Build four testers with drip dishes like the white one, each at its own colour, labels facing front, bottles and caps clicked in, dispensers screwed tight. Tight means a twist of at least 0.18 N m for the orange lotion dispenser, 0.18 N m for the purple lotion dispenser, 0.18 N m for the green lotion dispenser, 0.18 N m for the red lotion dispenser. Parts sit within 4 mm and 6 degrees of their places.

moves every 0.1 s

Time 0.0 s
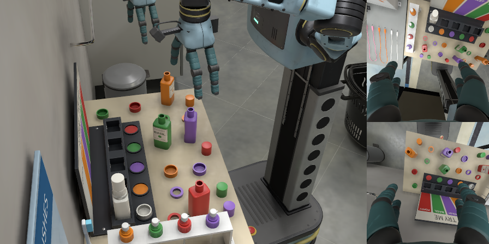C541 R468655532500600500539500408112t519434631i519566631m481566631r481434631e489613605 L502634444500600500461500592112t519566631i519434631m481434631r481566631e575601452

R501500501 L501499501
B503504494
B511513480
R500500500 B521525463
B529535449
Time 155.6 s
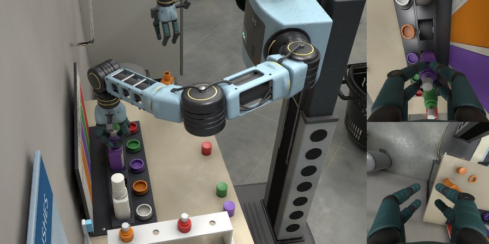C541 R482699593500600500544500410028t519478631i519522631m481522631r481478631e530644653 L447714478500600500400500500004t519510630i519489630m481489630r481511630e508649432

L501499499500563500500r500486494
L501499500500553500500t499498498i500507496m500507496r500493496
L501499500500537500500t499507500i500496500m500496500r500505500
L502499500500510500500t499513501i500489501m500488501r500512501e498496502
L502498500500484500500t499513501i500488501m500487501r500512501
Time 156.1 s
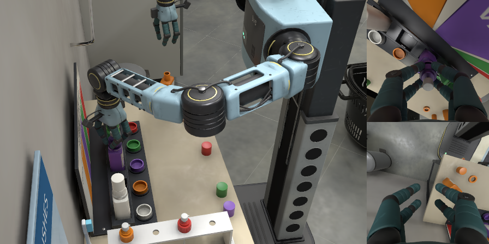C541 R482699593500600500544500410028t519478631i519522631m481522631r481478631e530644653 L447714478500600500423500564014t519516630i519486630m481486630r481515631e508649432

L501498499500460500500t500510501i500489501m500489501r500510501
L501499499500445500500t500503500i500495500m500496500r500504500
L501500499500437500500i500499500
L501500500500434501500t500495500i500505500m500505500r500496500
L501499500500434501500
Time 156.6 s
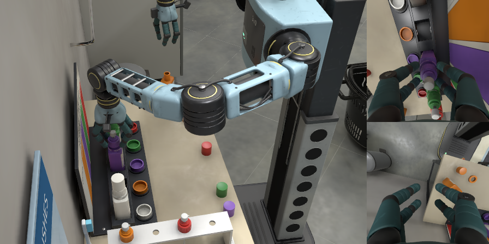C541 R482699593500600500544500410028t519478631i519522631m481522631r481478631e530644653 L447714478500600499401500488030t518523631i519477631m481477631r481523631e508648432

L501499500500434500500t500499500i500502500m500502500r500497500
L501500499501434500500t500495499i500507498m500507498r500492498
L501500499500434500500t500499500i500502500m500502500r500498500
L501500499500434500500t500495499i500507498m500507498r500493498
L501499500500434500500t500501501i500498501m500498501r500502501
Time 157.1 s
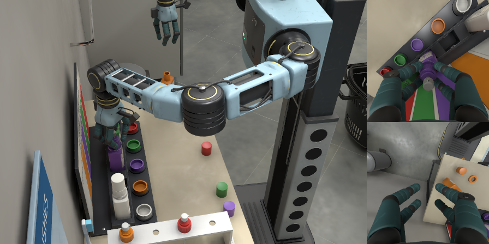C541 R482699593500600500544500410028t519478631i519522631m481522631r481478631e530644653 L447714478500600500451500413019t518518631i519483630m481483630r481517631e508649432

L502499499500434500500
L502499499500437500500t500496500i500502501m500502501r500497501e499496501
L502500499500447501500
L501500500500463501500t500494500m500505500r500495500
L501500500500490500500t500495500i500505500m500505500r500495500
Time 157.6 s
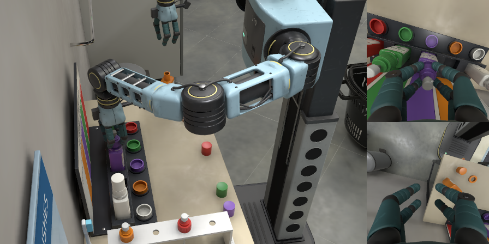C541 R482699593500600500544500410028t519478631i519522631m481522631r481478631e530644653 L447714478500600499546500411012t518514631i519486631m481485631r481514631e508648432

L501500500500516500500t500499500i500503499m500503499r500496499
L501500499500541500500t500496498i500509497m500509497r500490496
L501500499500556500500t500492496i500514494m500514494r500485493
L501500499500563500500t500491496i500515493m500515493r500484492
L501500500500565500500
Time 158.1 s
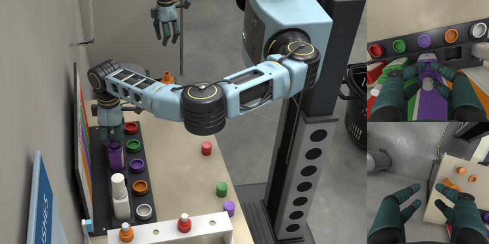C541 R482699593500600500544500410028t519478631i519522631m481522631r481478631e530644653 L447714478500600499489499401006t519511630i519489630m481489630r481511631e508648432

L502499500500566500500
L502499500500566500500
L501499499500566500500
L501499500500566500500
L501499500500566500500
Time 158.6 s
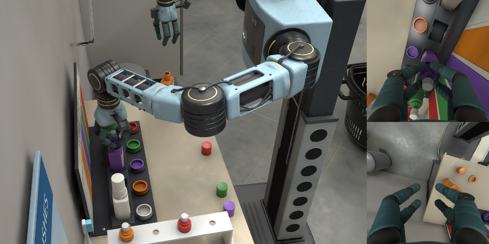C541 R482699593500600500544500410028t519478631i519522631m481522631r481478631e530644653 L447714478500600500409500459005t519511630i519489630m481489630r481511630e508649432

L502499500500566500500e498496502
L502499499500566500500
L502499499500563500500t500494497i500512494m500512494r500487494
L501499500500553500500t500499499i500506497m500506497r500493497
L501499500500537500500t499507501i500495500m500495500r500505500
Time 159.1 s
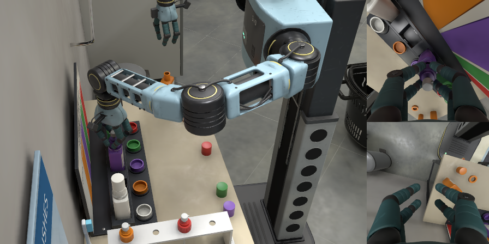C541 R482699593500600500544500410028t519478631i519522631m481522631r481478631e530644653 L447715478500600500416500554006t519511630i519489630m481489630r481511630e508648432

L501498500500511500500t499512501i500489501m500488501r500511500
L501498499500484500500t499512501i500488501m500488501r500512500
L501499499500460500500t500509501i500490501m500490501r500510501
L501500499500444501500t500503500i500495500m500496500r500504500
L501500499500437501500i500499500m500499500r500501500
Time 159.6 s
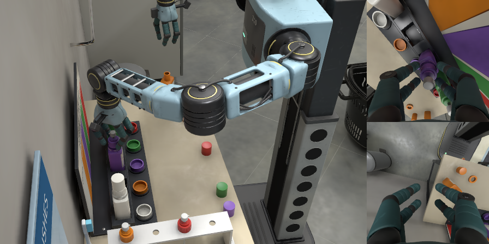C541 R482699593500600500544500410028t519478631i519522631m481522631r481478631e530644653 L447714478500600500404500529032t518524631i519477631m481477631r481524631e508648432

L502499500500435500500t500495500i500504500m500504500r500496500
L502499500500434500500
L501500500500434500500t500498500i500501500m500501500r500499500
L501500499500434500500t500497499i500506499m500506499r500494499
L501500499500434500500t500499500i500501500m500501500r500499500
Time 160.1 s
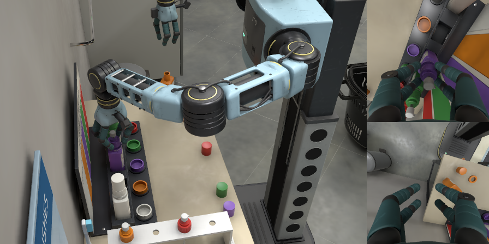C541 R482699593500600500544500410028t519478631i519522631m481522631r481478631e530644653 L447714478500600500426500432024t518520631i519480631m481480631r481520631e508649432

L501499499500434500500t500495499i500507498m500507498r500493498e500498501
L501499500500434500500t500492498i500511496m500512496r500488496
L501499500500434501500t500501501i500499501m500499501r500501501
L502500500500437501500t500500501i500501502m500496502r500504502
L502500499500447501500i500499501m500500501r500500501
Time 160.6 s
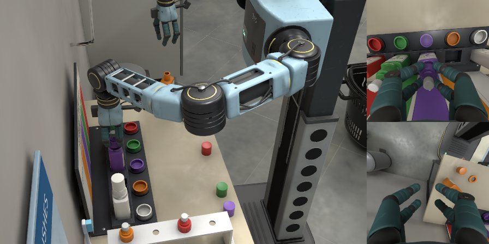C541 R482699593500600500544500410028t519478631i519522631m481522631r481478631e530643653 L447714478500600499521499402016t518517631i519485630m481484630r481516630e508648432

L501500499501460500500t500493498i500508497m500509497r500491497
L501500499501477500500t500489496i500514494m500517494r500483494
hold
Lt500494498i500509497m500510496r500489496
hold
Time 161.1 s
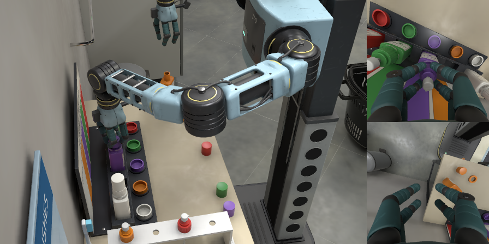C541 R482699593500600500544500410028t519478631i519522631m481522631r481478631e530643653 L447714478500600500555500416006t519511629i519489629m481489630r481511630e508649432

Lm500510496
L502499500500503500500i500510496
L501499500500513500500
L501499500500526500500
L501500499500542500500
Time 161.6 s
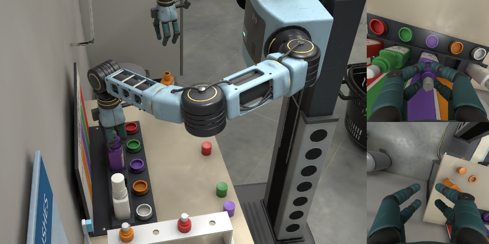C541 R482699593500600500544500410028t519478631i519522631m481522631r481478631e530643653 L447714478500600500536500407006t519511630i519490629m481489629r481512630e508649432

L502500499500555500500t500494497i500511495m500512495r500488494
L502500499500563500500r500487494e500497500
L501499500500566500500
L501499500500566500500
L501499500500566500500
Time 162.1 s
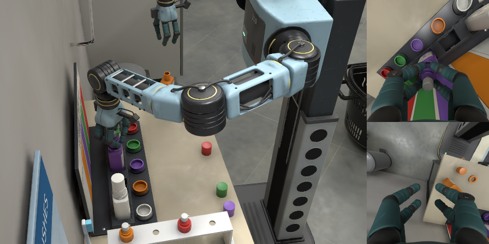C541 R482699593500600500544500410028t519478631i519522631m481522631r481478631e530643653 L447715478500600500441500419005t519511629i519490629m481490629r481511630e508648432

L501499499500566500500
L501499499500566500500
L501499500500566500500
L502499500500566501500
L502499500500566501500
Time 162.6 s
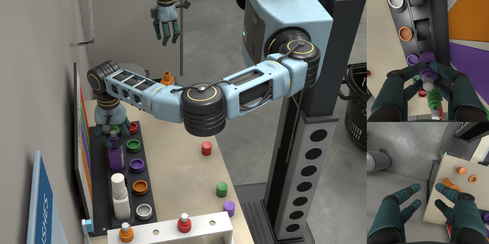C541 R482699593500600500544500410028t519478631i519522631m481522631r481478631e530643653 L447715478500600500400500510005t519511629i519490629m481490629r481511630e508649432

L502499499500563500500m500511495r500488495
L501499499500553500500t499499500i500504498m500505498r500494498
L501499500500537500500t499507501i500494500m500494500r500505500
L501499500500510500500t499512502i500488502m500488502r500511501
L502499500500484500500t500512502i500487502m500488502r500511501e498497502
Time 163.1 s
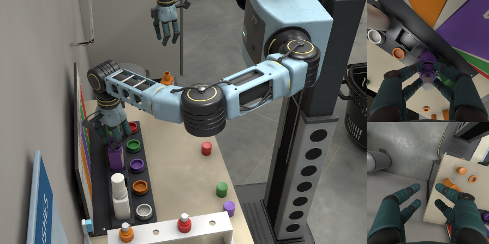C541 R482699593500600500544500410028t519478631i519522631m481522631r481478631e530643653 L447715478500600500421500562020t518519630i519483630m481483630r481518630e508649432

L502499499500460500500t500508501i500489502m500490501r500509501
L501499499500445501500t500502500i500496500m500496500r500504500
L501499499500437501500i500499500r500501500
L501500499500434500500t500497500i500502500m500502500r500498500
L501500500500434500500t500497499i500506499m500506499r500494499
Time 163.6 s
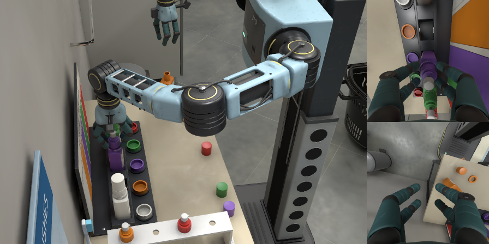C541 R482699593500600500544500410028t519478631i519522631m481522631r481478631e530644653 L447714478500600500403500478029t519522631i519477631m481477631r481523631e508648432

L501500500500434500500t500496500i500504500m500504500r500496500
L501499500500434500500t500497499i500505499m500505499r500495499
L501499499500434500500t500493498i500510497m500510497r500490497
L501499499500434500500t500499500i500503500m500503500r500498500e498498502
L501500499500434501500t500496499i500507498m500507498r500493498
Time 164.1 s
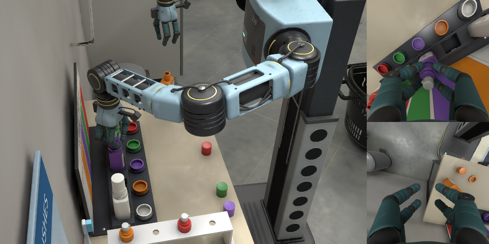C541 R482699593500600500544500410028t519478631i519522631m481522631r481478631e530644653 L447715478500600499470500405016t519517630i519485630m481486630r481515629e508649432

L501499500500434501500t500503502i500495502m500495502r500505502
L502499500500437500500t500498502i500501502m500501502r500504502
L502499500501447500500t500501501i500500501m500500501r500501501
L501500499501463500500t500494498i500509497m500509497r500491497
L501500499500490500500t500490496i500515494m500516494r500483494
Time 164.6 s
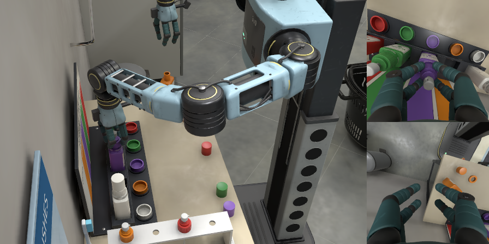C541 R482699593500600500544500410028t519478631i519522631m481522631r481478631e530645653 L447715478500600500549500413011t519515630i519488630m481488630r481514630e508649432

L501500499500516500500t500490496i500515494m500515494r500484494
L501500500500541500500
L502500500500556500500
L502500499500563500500
L502499499500565500500e498498502
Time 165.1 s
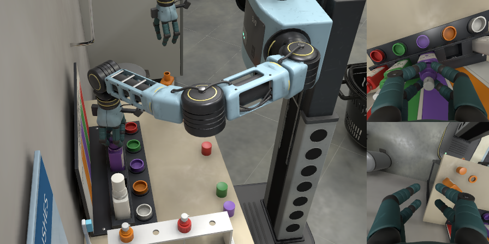C541 R482699593500600500544500410028t519478631i519522631m481522631r481478631e530645653 L447715478500600500479500402006t519513629i519490629m481491629r481512630e508649432

L501499499500566500500
L501500500500566500500
L501500500500566500500
L502499500500566500500
L502499499500566500500
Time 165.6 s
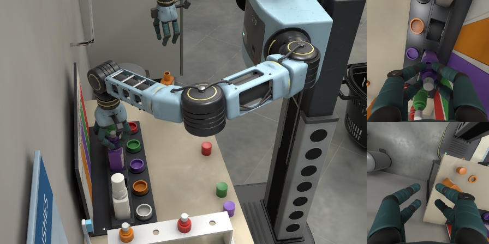C541 R482699593500600500544500410028t519478631i519522631m481522631r481478631e530644653 L447715478500600500405500469006t519512629i519490629m481491629r481512630e508649432

L501499499500566500500
L501499499500566500500
L501499500500563500500i500511495
L501499500500553500500t500498499i500505497m500505497r500493497e500498501
L501499500500537500500t500506501i500494500m500494500r500504500
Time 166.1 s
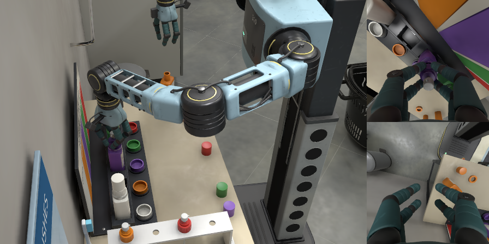C541 R482699593500600500544500410028t519478631i519522631m481522631r481478631e530644653 L447715478500600500416501554007t519513629i519490630m481490629r481512630e508649432

L502498500500511500500t500510502i500488502m500487502r500511502
L502498500500484501500t499510502i500488502m500487502r500511502
L501498499500460501500i500489501m500489501r500509501
L501499499500444500500t500502500i500495500m500495500r500504500
L501500499501437500500i500499500m500499500r500501500
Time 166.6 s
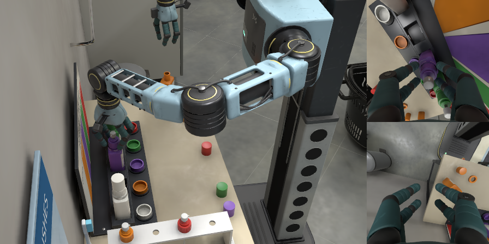C541 R482699593500600500544500410028t519478631i519522631m481522631r481478631e530643653 L447715478500600500402500519031t518523631i519476631m481476631r481523631e508649432

L501500500500435500500t500498500i500502500m500502500r500498500e498498502
L501500500500434500500t500496499i500506499m500506499r500494499
L501499500500434500500t500496500i500504500m500504500r500496500
L501498499500434500500t500496499i500506499m500506499r500494499
L501499499500434500500t500501500i500499500m500499500r500500501
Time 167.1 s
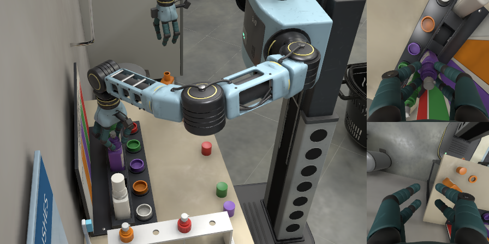C541 R482699593500600500544500410028t519478631i519522631m481522631r481478631e530645653 L447715478500600500426500432022t519519631i519481631m481481631r481519631e508648432

L501500499500434501500t500496499i500506499m500506499r500494499
L501500500500434501500t500500501i500499501m500499501r500501501
L501499499500434500500
L502499499500437500500t500496501i500503501m500503501r500496501
L502500499500447500500t500495500r500495500
